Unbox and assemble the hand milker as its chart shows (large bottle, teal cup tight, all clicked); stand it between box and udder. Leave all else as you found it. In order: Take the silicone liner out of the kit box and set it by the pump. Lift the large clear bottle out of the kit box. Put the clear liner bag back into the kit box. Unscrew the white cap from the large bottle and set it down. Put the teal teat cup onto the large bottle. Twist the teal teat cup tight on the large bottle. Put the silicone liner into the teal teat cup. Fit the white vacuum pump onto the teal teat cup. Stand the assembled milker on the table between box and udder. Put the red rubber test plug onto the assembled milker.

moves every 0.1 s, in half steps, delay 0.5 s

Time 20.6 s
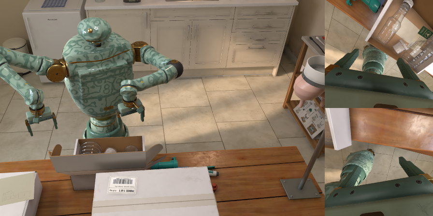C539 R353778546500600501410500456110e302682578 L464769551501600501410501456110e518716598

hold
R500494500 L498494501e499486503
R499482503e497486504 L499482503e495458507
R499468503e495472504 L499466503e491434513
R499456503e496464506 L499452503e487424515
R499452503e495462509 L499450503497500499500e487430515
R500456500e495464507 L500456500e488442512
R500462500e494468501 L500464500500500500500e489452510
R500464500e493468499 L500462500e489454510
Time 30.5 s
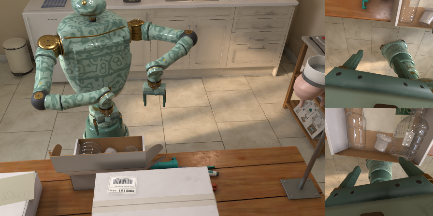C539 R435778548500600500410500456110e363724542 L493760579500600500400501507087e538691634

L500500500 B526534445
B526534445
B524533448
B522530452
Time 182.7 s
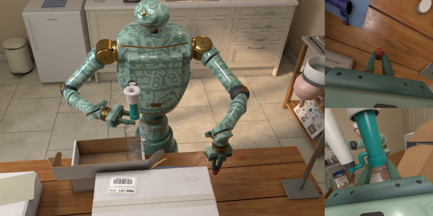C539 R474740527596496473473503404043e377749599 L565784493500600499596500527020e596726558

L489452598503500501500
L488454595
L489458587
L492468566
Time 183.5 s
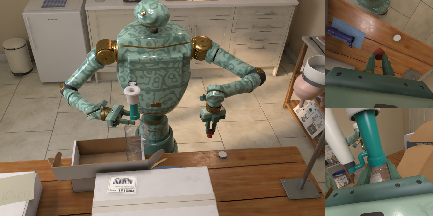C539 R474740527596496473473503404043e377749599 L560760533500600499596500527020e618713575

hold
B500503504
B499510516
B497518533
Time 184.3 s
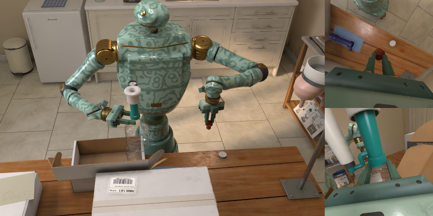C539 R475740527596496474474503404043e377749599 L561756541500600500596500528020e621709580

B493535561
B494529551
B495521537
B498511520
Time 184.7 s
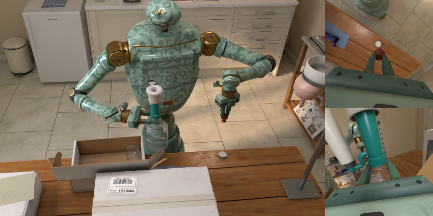C539 R502740530599497489489503401043e392749587 L585756557500600500591500542020e636709601

hold
hold
hold
hold
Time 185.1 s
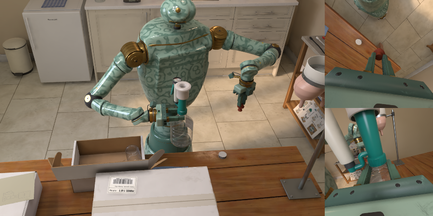C539 R529740537600497504504503400043e413749575 L606756577500600500583500556020e651709632

hold
hold
R500500500
R508502498
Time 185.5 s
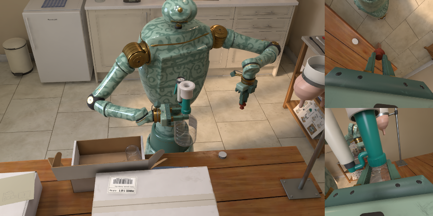C539 R533740539600496507508503400043e418749573 L610756581500600500581500559020e654709638

R521506497
R540516492498498501500
R556524487499496503500
R566528484499496503500
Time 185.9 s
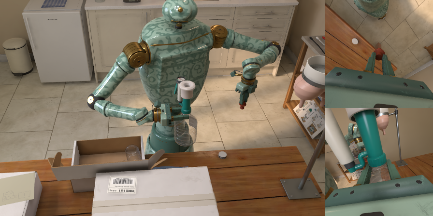C539 R534740539600496507508503400043e418749573 L610756581500600500581500559020e654709638

R570530484499496503500
R570532484499496503500
R566534486498496501500
R556540487498498501500
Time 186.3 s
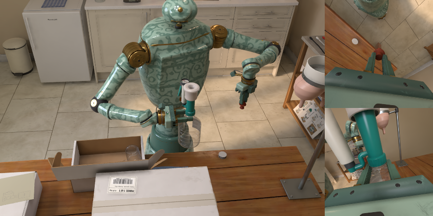C539 R540743538600497509509502400043e422752571 L610756581500600500581500559020e654709638

R544548490
R526556494501500502500
R513562498
R504562500
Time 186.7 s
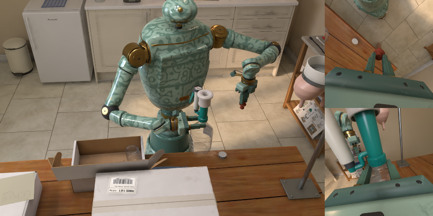C539 R555750534599498512512501401042e436758564 L610756581500600500581500559020e654709638

R500554500
R500542500
R500532500
R500528500
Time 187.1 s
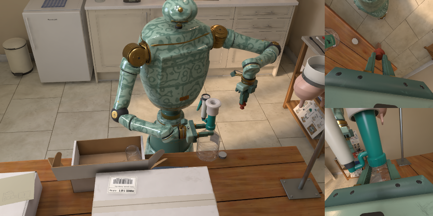C539 R563759532599499513513500401043e448763564 L610756581500600500581500559020e654709638

R498524501
R498512501
hold
hold
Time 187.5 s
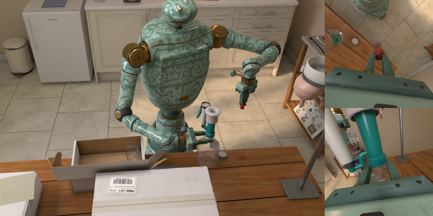C539 R564772532599499513513500401043e452766569 L610756581500600500581500559020e654709638

R500502500
R500506500
hold
hold
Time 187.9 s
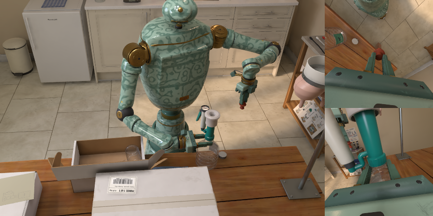C539 R564776532599499513513501401043e454767571 L610756581500600500581500559020e654709638

R498506501498498501510
R499508503498498501508
hold
R500502500500500500506
R500502500
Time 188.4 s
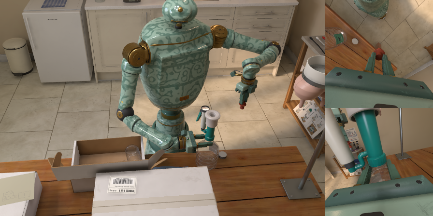C539 R564777532599499513513501401043e454767571 L610756581500600500581500559020e654709638

R500504500500500500506
R498506501
R498506501500502500505
R501506502
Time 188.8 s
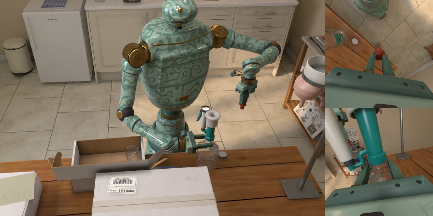C539 R564778532599500514514500401051e455767570 L610756581500600500581500559020e654709638

R501506502500500500500
hold
hold
hold
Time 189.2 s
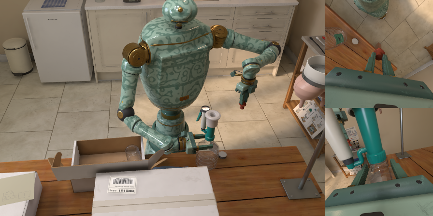C539 R564779532599500514514500401063e455767571 L610756581500600500581500559020e654709638

R477498498
R455498495500500500503
R446500493e460490499
R447500492
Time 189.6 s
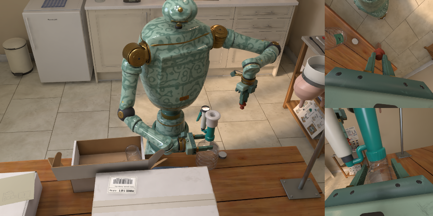C539 R564780532599500513513500401068e456768571 L610756581500600500581500559020e654709638

R448500494
R449496496
R453482500 L494494496502496508500
R459466506 L484486490506492517500
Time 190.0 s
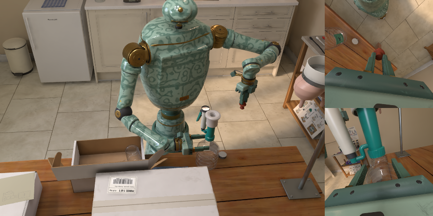C539 R558780531599500513513500401071e452767572 L610756581500600500581500559020e654709638

R468440516 L473476480510486531500
R474420525 L461466470514480542500
R477408531 L456460463515476550500
R478404533e444462489 L453458462516474552500
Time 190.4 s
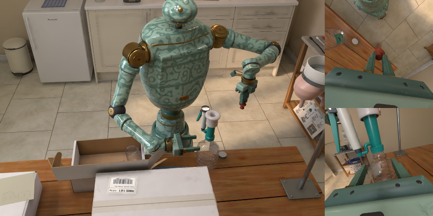C539 R547780530599500513513500401071e443765573 L610756581499600500581500559020e654709638

R482400527500498500500e446454475 L453454462517474554500
R483400519499496503494 L454454460515474555500
R485400505498494505500 L456454459515474555500
R488402493497492508493 L457452461516474552500
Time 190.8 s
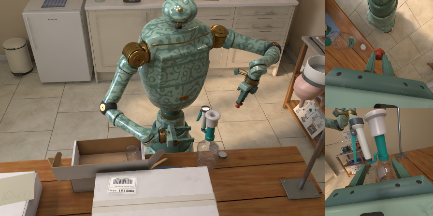C539 R540766534599500513513500401071e432760574 L603750576474596507571514569020e653708635

R491400480496490511500 L458450458517474554500
R492400475496488511493 L460450457517474554500
R492402473497488512500 L460450457517474554500e480554490
R492402473497490512493 L461450456517472554500e470578492
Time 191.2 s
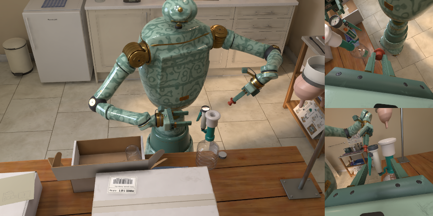C539 R536744539599503515515500401065e420750569 L593741567436577510547528584020e652710630

R490406474497490512500 L463450456515472555500e464580495
R491414477496490511500 L463450456515474555500e458578496
R494434483497492508500 L465450455517474554500e446584495
R497458490498496505500 L466452456515474550500e434590492
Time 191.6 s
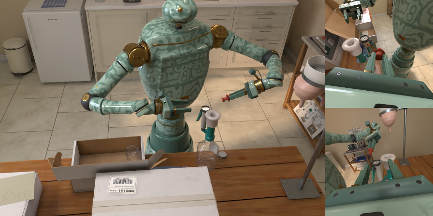C539 R534723534597512522522500403051e416735554 L584730558411545503518529594020e649715627

R497480495 L464456462513478545500e429584490
R497494499500500500497 L459462466510482535500e436562486
R498498501500500500497 L452470470507488523500
L447476477503494512500
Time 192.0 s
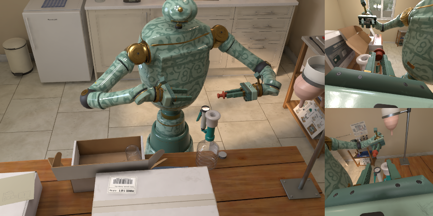C539 R532704529593521529529500404044e419722542 L576719548401507487489518598020e642731625

L442482481
R501500502 L440484482500498500500
L440486482
L444486485
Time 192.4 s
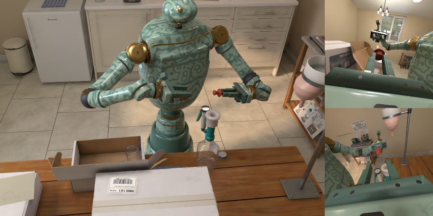C539 R531701528593523530530500405041e421719539 L569711540405481473472503596020e628747622

L465492492
L488496499
hold
hold
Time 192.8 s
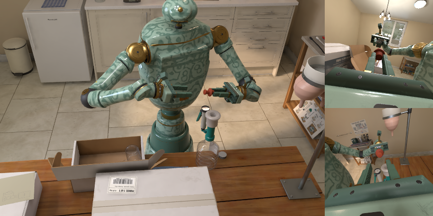C539 R531700528593523530530500405041e421719539 L555706535407477470469499595020e622750616

R524504504
R546508509
R553508513
R546508513
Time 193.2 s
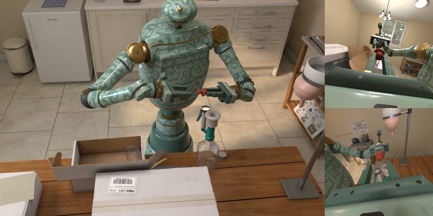C539 R531700528593523530530500405041e421719539 L549705533407477470469500595020e619749612

R537508513
R529506510
R519504507
hold
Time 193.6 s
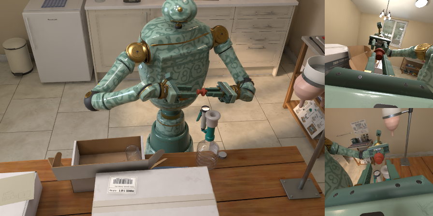C539 R538702529593523530531500405041e425721536 L549705533407477470469500595020e619749612

hold
hold
R498498501500500500476
hold
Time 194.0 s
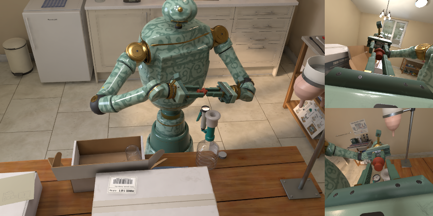C539 R546703531593523530531500405041e432723533 L549705533407477470469500595020e619749612

hold
hold
L498500501498500501497
L499500503498500501496
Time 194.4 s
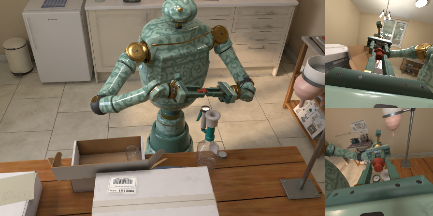C539 R546704531593523530531500405034e433723532 L549705533407477470469500595020e619749612

L501500502500500500490
hold
hold
hold
hold
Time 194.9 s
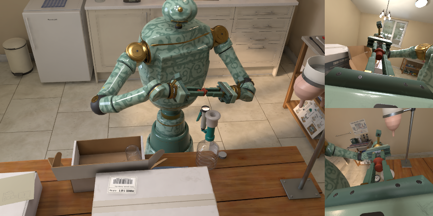C539 R546703531593523530531500405020e433723532 L549705533407477470469500595019e618750612

L500500500500500500529
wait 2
R501500502 L499498503
L504500505
L520504508
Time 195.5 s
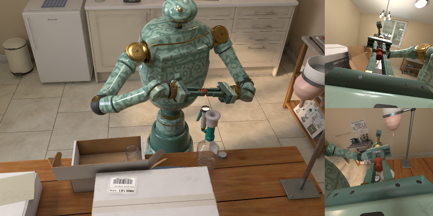C539 R546704531593523530531500405019e433723532 L549705533408477470469500595017e618750612

L540508514
L567516524
R501500502499500503500 L583526529
R505502502498502510500 L590534530
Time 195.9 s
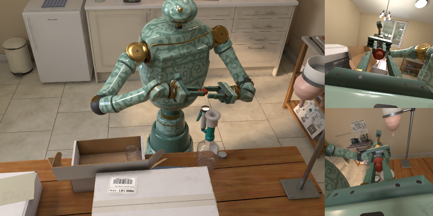C539 R546703531593523530531500405020e433723532 L549705533408477470469500595046e618750612

R512504501497504521500 L590542530e513510547
R519508502496508537500 L584548528e498518538
R522510500494512547500 L569546524e491518527
R524510500492514553500 L548534517e490512516
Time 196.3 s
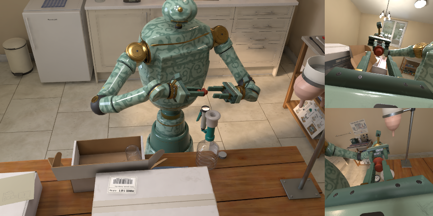C539 R546704531593523530531500405020e433723532 L555706535408477470469500595046e622750617

R524510500492514557500 L527520509e492508506
R522510500492514557500 Le494504501
R521508501492514557500 L501502502
R519506502492514557500
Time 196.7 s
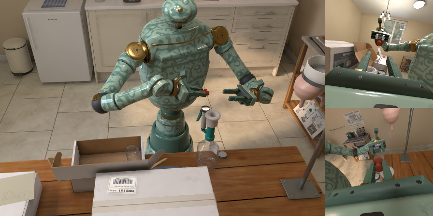C539 R548705532588538527528503404020e436717528 L577716542408477470469500595046e625752627

R520504504492514557500
R520504504491512555500
R519506502492512553500
R516508501493512550500
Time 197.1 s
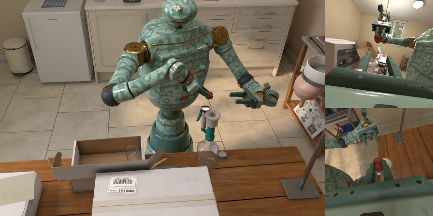C539 R554708531567572516516507401020e451699520 L584721544408476470469500595046e623754629

R512516503495510540500
R508530503495506527500
R504544503496504515500
R500552500
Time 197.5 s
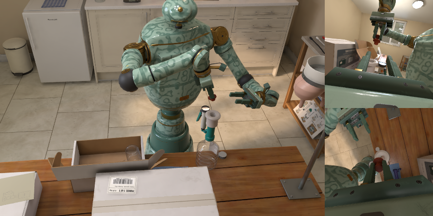C539 R558709532532595506503505400020e472678519 L584721544408476470469500595046e623754629

R498544501
R499524503
hold
hold
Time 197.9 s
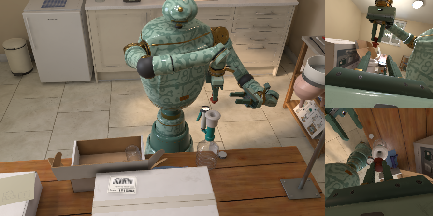C539 R561713532502600500495501400020e488668524 L584721544408476470469500595046e623754629

hold
R503512496
R505524496
R504526498
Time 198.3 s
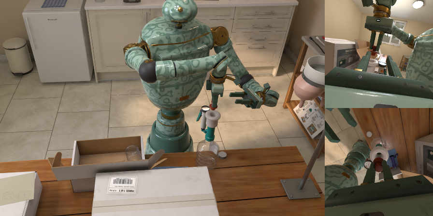C539 R561722532499600500494500400020e489672523 L584721544408476470469500595046e623754629

R504524498
R502520499
R500518500
R498514501
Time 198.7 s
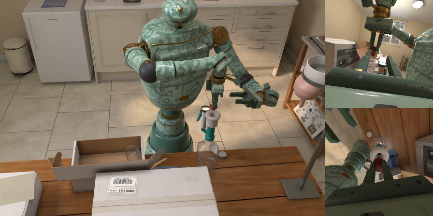C539 R561722532500600500494500400020e490673523 L584721544408476470469500595046e623754629

R498514501
R500516500
R500516500
R499514503
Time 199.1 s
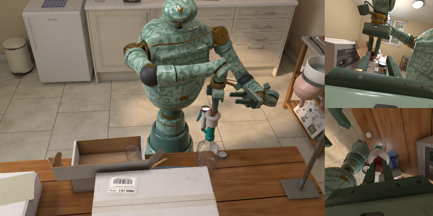C539 R562729531500600500494500400021e490677523 L584721544408476470469500595046e623754629

R499518503
R500518500
hold
R500510500
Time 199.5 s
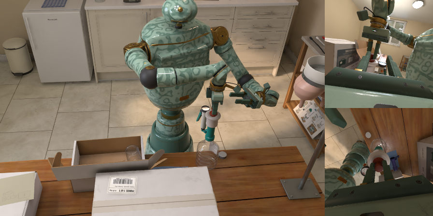C539 R562732531500600500494500400021e490679522 L584721544408476470469500595046e623754629

R500504500
R500496500
R498490501
R499490503
R499492503
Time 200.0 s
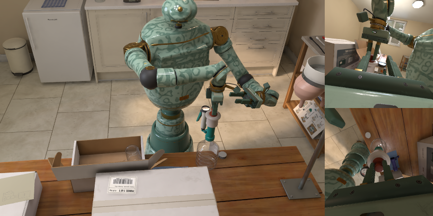C539 R562733531500600499494499400022e490679522 L584721545408476470469500595046e623754629

hold
hold
hold
hold
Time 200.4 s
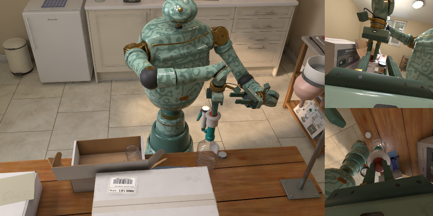C539 R562732531500600500494500400022e490679522 L584721544408476470469500595046e623754629

hold
R498496501
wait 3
R498502501
R498504501e501514497
R500506500e504512498
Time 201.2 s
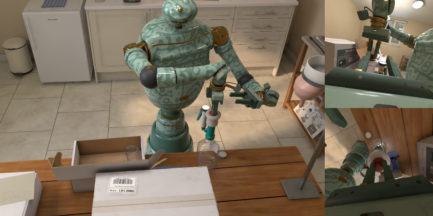C539 R562731531500600500494500400022e490678522 L584721544408476470469500595046e623754629

R501504502
R499502503
R499502503500500500538
hold
R500500500
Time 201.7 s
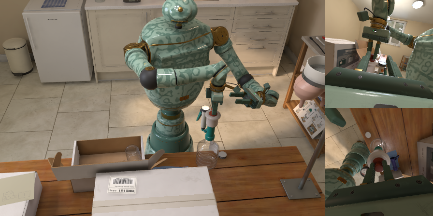C539 R562732531500600500494500400022e490680522 L584721544408476470469500595046e623754629

hold
R498496501
R498484501
R500470500 L502500504
